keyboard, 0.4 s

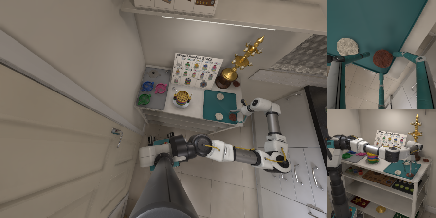R 645 974 271, 0 100 0, 96 0 -28, 80, tips 0 -47 199, 40 23 199, -40 23 200. Base. Camera 1015, -1 94 33, 100 1 0

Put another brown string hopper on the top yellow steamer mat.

> d2 f3 s1 q1
